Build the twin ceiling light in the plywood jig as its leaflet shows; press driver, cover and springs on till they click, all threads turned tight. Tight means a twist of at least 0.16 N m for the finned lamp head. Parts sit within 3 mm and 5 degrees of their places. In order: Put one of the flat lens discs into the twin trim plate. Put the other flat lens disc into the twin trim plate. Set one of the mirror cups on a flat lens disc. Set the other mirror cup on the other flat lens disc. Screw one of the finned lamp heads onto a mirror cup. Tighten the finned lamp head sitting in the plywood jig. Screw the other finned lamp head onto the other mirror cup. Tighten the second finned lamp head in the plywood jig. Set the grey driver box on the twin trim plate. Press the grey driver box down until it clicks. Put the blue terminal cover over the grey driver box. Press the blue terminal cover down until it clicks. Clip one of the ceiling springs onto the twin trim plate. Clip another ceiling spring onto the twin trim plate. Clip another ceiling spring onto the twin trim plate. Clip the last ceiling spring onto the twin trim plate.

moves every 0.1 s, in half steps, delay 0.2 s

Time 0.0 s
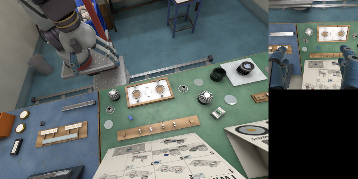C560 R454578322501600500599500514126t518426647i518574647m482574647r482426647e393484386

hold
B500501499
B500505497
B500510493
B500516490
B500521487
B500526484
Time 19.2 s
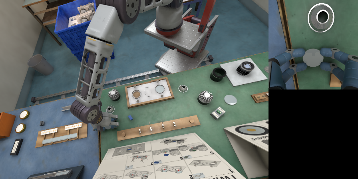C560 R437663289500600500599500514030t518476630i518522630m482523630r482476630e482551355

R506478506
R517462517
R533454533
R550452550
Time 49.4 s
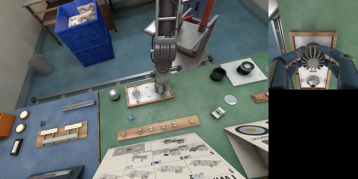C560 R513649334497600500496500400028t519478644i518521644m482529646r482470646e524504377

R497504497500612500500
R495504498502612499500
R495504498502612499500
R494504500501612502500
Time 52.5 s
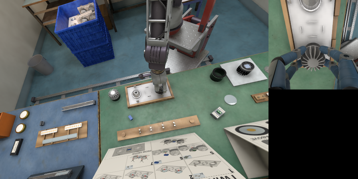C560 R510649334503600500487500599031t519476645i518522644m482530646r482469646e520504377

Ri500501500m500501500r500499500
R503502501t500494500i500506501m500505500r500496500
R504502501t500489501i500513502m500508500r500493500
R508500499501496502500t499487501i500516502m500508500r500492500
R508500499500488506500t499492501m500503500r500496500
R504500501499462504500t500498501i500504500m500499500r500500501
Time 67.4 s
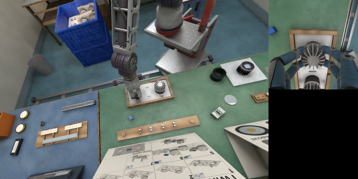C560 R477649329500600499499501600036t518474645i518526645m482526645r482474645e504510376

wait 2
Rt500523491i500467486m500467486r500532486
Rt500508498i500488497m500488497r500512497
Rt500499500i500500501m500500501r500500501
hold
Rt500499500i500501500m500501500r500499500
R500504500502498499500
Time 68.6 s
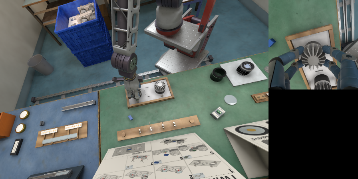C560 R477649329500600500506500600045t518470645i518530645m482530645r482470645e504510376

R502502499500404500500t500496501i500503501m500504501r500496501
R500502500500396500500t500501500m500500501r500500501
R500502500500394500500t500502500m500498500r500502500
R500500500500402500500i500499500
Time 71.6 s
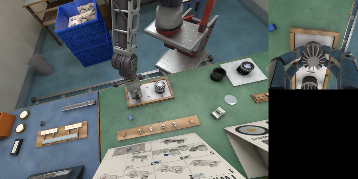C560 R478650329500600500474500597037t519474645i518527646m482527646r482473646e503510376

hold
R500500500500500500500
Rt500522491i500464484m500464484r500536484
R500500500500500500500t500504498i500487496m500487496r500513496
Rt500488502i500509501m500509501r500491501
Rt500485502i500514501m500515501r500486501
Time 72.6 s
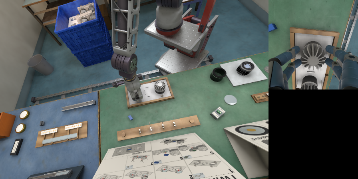C560 R477648329500600500475500597069t518458647i518542647m482542647r482458647e504509377

R506450498r500502500
R524462491500494500500
R545476484502484499500
R573488473502468499500
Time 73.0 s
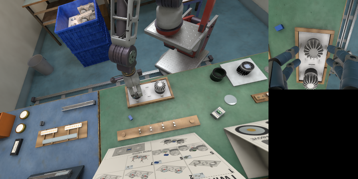C560 R480639328500600499474500597067t518458647i518542647m482541647r482459647e508504382

R596496465500454500500
R612500457500440500500
R618500457500430500500
R622500456499424498500
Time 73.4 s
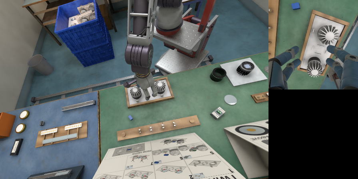C560 R499637321500600500445500583067t518458647i518541647m482541647r482459647e518503379

R622500456499420498500
R622502456499418498500
R622500456499416498500
R620500456499418498500
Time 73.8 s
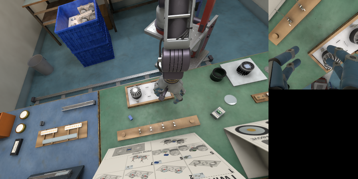C560 R525637311499600500408499538067t518458647i518541647m482541647r482459647e531505374

R620500455500420500500
R620500456500426500500
R618502457499432498500
R607504461501444497500
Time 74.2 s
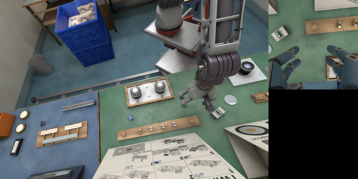C560 R551637302499600500402499480067t518458647i518541647m482541647r482459647e545509369

R592508467501458497500
R570524475499474498500
R549540482499486498500
R528548490
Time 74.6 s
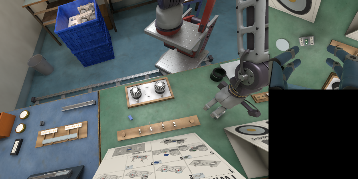C560 R571640294500600500414500449067t518458647i518541647m482541647r482459647e555516364

R513544495
R502528499498500501500
R500510500
hold
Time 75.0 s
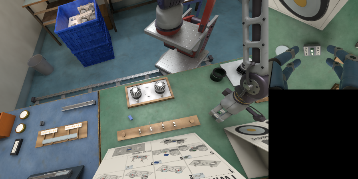C560 R575648293500600500415500447067t518458647i518541647m482541647r482459647e558522359

hold
R499514504
R500526506502498499500
R502534506
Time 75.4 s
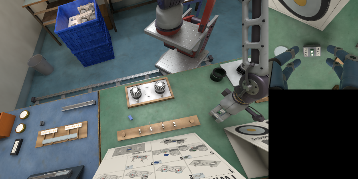C560 R575649293500600500415499447067t518458647i518541647m482541647r482459647e558522359

R501532502
R501528502
R500520500
R500510500
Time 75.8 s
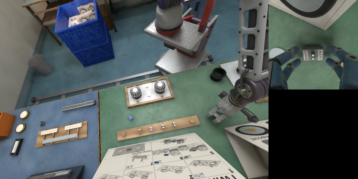C560 R575656294500600501416500446067t518458647i518541647m482541647r482459647e559526356

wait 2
Rt500502500i500498500m500498500r500502500
Rt500505500i500495500m500495500r500505500
Rt500508500i500492500m500492500r500508500
Rt500510500i500489500m500489500r500511500
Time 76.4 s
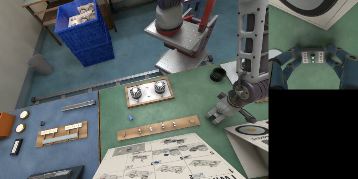C560 R575657294500600500416500446065t518459647i518541647m482541647r482459647e559526355

Rt500503499i500495499m500495499r500505499
Rt500506498i500491498m500491498r500509498
R500498500t500506498i500491498m500490498r500509498
R500482500
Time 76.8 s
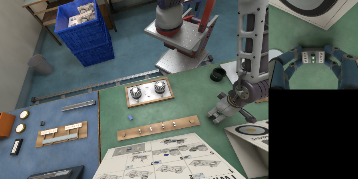C560 R575657294500600500416500446053t518465647i518534647m482534647r482466647e559526355

R500464500
R500440500
R496426501
R484428508500494500500
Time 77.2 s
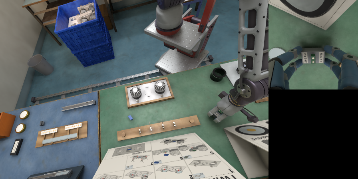C560 R575652294500600500416500446052t518466646i518534646m482534647r482466646e558522359

R469442513500488500500
R447462524500480500500
R428482535500474500500
R405494543500466500500
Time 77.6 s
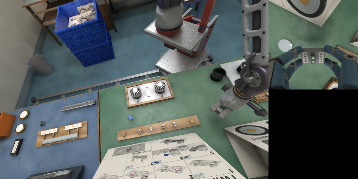C560 R570638296500600500419500441052t518466646i518534646m482534647r482466646e553513366

R392498550500456500500
R385500552500450500500
R383500553502448499500
R381498554503446501500
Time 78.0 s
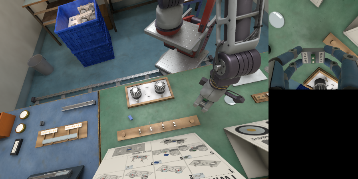C560 R550637306500600499439500421052t518466646i518534646m482534647r482466646e542506372

R382500556501444502500
R384500555500446500500
R385500552500450500500
R392498548501456502500
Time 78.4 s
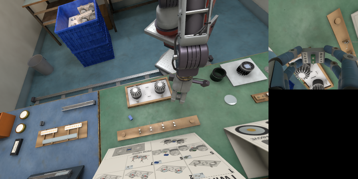C560 R524637318501600500475500403052t518466646i518534646m482534647r482466646e529502379

R401502544501462502500
R420514537501470502500
R438528529501478502500
R460546519
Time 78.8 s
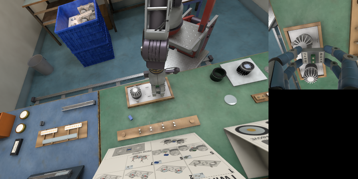C560 R502638328501600499506499400052t518466646i518534646m482534647r482466646e518501383

R478558510
R491554503
R499542503500500500500
R501524502
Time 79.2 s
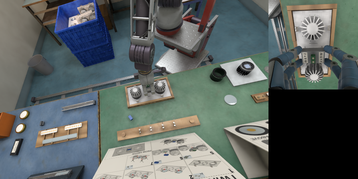C560 R494648332500600500513500401052t518466646i518534646m482534647r482466646e513506377

hold
hold
hold
R501500497500498500500
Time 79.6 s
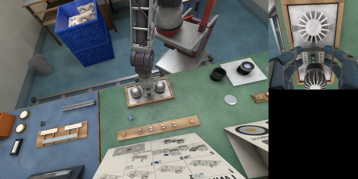C560 R494652332500600500513500401052t518466646i518534646m482534647r482466646e512508375

R502500495
R502502495
R501504497
R500508500
R500508500
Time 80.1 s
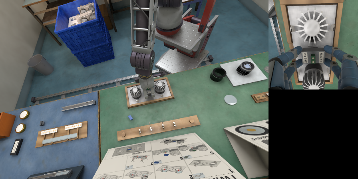C560 R495653331500600500514500401052t518466646i518534646m482534647r482466646e512509374

hold
hold
R499502503
hold
hold
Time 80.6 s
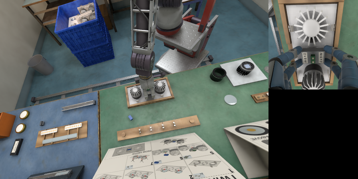C560 R495654331500600500514500401051t518466646i518533646m482533646r482466646e512509374

hold
hold
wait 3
R499502504
hold
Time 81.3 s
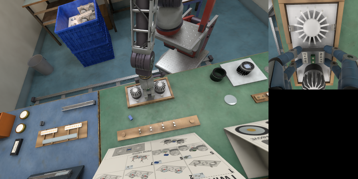C560 R494654331500600499514499401051t518466646i518533646m482534646r482466646e512509374

R501498502
hold
R500500500
hold
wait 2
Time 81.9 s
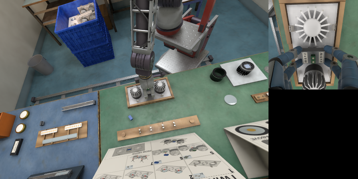C560 R494654332500600500514500401051t518466646i518534646m482534647r482466646e511509374

R500502500t500503499i500496499m500495499r500505499
Rt500501500i500499500m500499500r500501500
Rt500499500i500501500m500501500r500499500
R500498500t500499500
R500488500t500499500i500501500m500501500r500499500
R500476500t500499500i500501500m500501500r500499500
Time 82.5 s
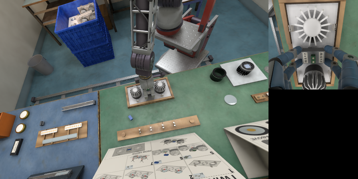C560 R494654332500600500514500401054t518465646i518535647m482535647r482465646e511509373

R500474500t500498500i500503500m500503500r500497500
R499480498r500498500
R499490498i500502500m500502500
R500496500t500499500r500499500
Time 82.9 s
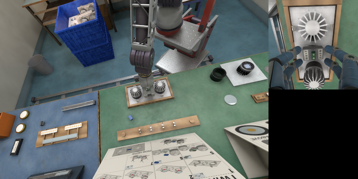C560 R494649331500600500514500401058t518463646i518537647m482537647r482463646e513506377

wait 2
R500500500500504500500t500503500i500497500m500496500r500504500
R500500500500508500500t500507500i500493500m500493500r500507500
R502500499500512500500t500510500i500490500m500490500r500510500
R502500499500516500500t500511500i500488500m500489500r500511500
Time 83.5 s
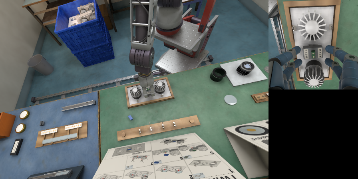C560 R494649331500600500512500401057t518464646i518537647m482536647r482464646e513506377

R500500500501516502500i500492500
R500500500500516500500t500509498i500487497m500487497r500513497
R500500500500516500500t500500501i500499500m500499500r500500501
R498500501500516500500t500502501i500498501m500498501r500501501
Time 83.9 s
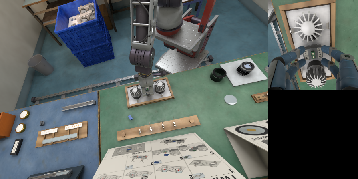C560 R494649331500600500501500400034t518475646i518525647m482525647r482475646e513506377

R500500500500512500500t500505499i500492498m500492498r500508498
R500500500500508500500t500520492i500473488m500472488r500528488
R500502500t500502499i500497499m500497499r500503499
R501506502t500495502i500508503m500508503r500492503
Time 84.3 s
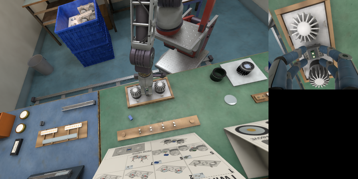C560 R494649331500600500491500400021t518481646i518518645m482518645r482482645e513506377

R501510502
R500514500t500495502
R500518500r500494502
R502522499r500493504
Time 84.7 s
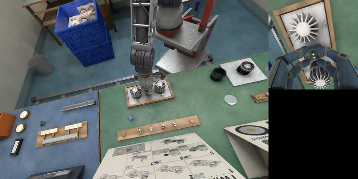C560 R494650332500600500490500401023t518480646i518519646m482519646r482484644e513507376

R500522500i500502501r500492505
R500518500r500492506
R500508500499500498500i500503502r500491506
R500496500r500490507
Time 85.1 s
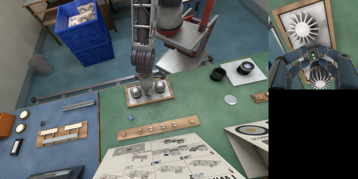C560 R494650331499600500490500401024t518479647i518519645m482520646r482483643e513507376

R501496502r500489506
Rr500489505
Ri500499499r500490503
hold
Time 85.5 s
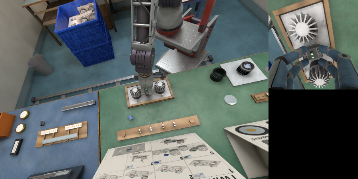C560 R494649331499600500490500401027t518479647i518522647m482520646r482481647e513506377

Rr500489502
hold
hold
R501514502
R501524502r500490501
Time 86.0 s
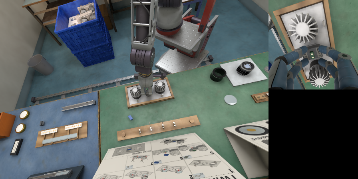C560 R494649331500600500490500401025t518479647i518521646m482520646r482480648e513506377

R501530504r500489502
R501534502
hold
R501528502i500501501m500501501r500488507
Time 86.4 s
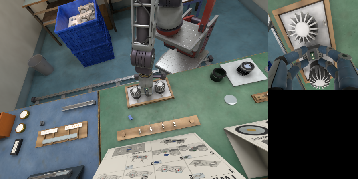C560 R494650331499600500489500401025t518479647i518520646m482520646r482480643e513507375

R501512502t500504499i500496500m500495499r500497504
R501496502t500509497i500488497m500487496r500506501
R501496502t500499500i500501500m500501500r500499503
R499498503i500504501r500498503
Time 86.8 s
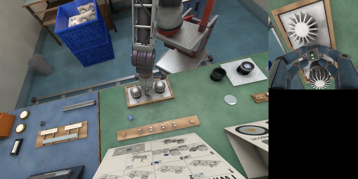C560 R494650331499600501489501401022t518481646i518519646m482519646r482480644e513507376

Rr500497502
hold
Rr500497501
Rr500496501
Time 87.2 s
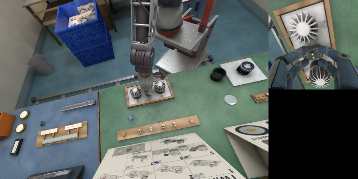C560 R494649332500600500490500401025t518479646i518520646m482520646r482481646e513506377

hold
Rr500496501
Rr500495501
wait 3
R500500500t500498500i500503500m500503500r500493501
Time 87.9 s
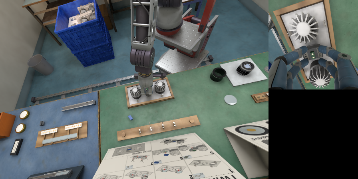C560 R494649332500600500490500401025t518479646i518520646m482521646r482479646e513506377

R500496500t500494500i500507500m500506500r500489501
R500494500500496500500t500491500i500510500m500509500r500484501
R500496500500490500500t500489500i500511500m500511500r500486500
R500498500500486500500t500489500i500512500m500512500
R501500502500484500500t500489500i500512500m500512500r500493499
